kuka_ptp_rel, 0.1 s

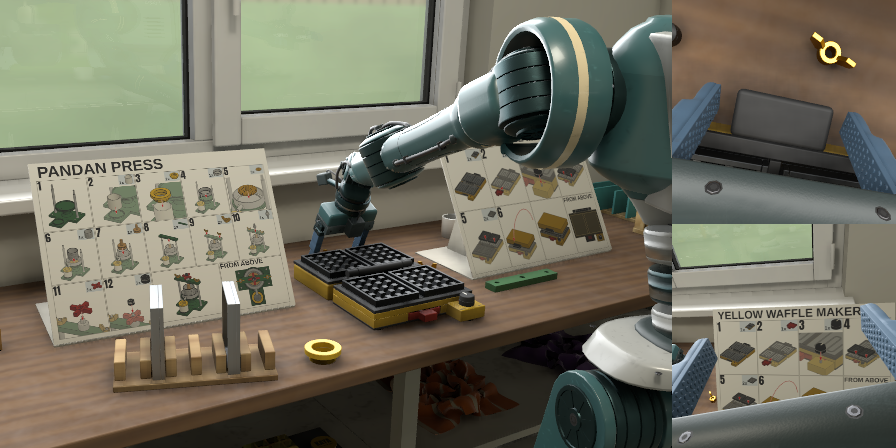R joints 19 76 -23 136 14 -26 -123, 488 -221 393, 89 44 -7, 45 -88 13, 110. L joints 62 20 -67 32 51 -54 -146, 682 315 35, 38 13 -91, 31 -95 -1, 92. Torso joints 470. Base. Camera -841 688 563, 93 -23 -29, -23 -97 3

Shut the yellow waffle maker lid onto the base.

L: PTP_REL {A1 -0.04, A2 0.02, A3 0.02, A4 -0.01, A5 0.00, A6 0.06, A7 -0.03}
